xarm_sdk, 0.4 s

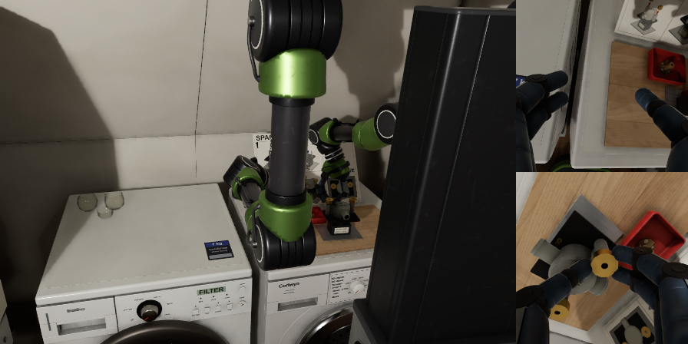R 629 -73 134, 7 5 -100, 67 74 8, 17, tips 0 -17 144, 12 18 146, -12 16 146. L 563 175 184, 67 -6 -74, 13 -97 19, 67, tips 0 43 145, 12 -41 146, -12 -42 147. Base. Camera -576 375 772, 91 -15 -40, -15 -99 3
right.set_servo_cartesian([629.1, -72.6, 134.3, 175.4, 1.2, 137.6])
right.set_gripper_position(117)
right.move_thumb(0.0, -17.1, 144.0)
right.move_index(11.5, 18.4, 146.2)
right.move_middle(-11.5, 16.4, 145.7)
left.set_servo_cartesian([563.2, 174.5, 183.6, 165.5, -39.9, 16.9])
left.set_gripper_position(453)
left.move_thumb(0.0, 42.7, 145.5)
left.move_index(11.5, -41.4, 146.5)
left.move_middle(-11.5, -41.9, 146.5)
base.move(0.0, 0.0, 0.0)

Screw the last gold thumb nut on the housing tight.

right.set_servo_cartesian([624.1, -70.6, 132.9, 175.8, -0.5, 76.7])
right.set_gripper_position(19)
right.move_thumb(0.0, -7.7, 140.5)
right.move_index(11.5, 8.6, 143.3)
right.move_middle(-11.5, 9.8, 143.4)
left.set_servo_cartesian([563.5, 174.6, 183.4, 165.5, -39.8, 16.9])
left.set_gripper_position(456)
left.move_index(11.5, -42.5, 146.5)
left.move_middle(-11.5, -43.0, 146.6)
base.move(0.1, 0.0, 0.0)
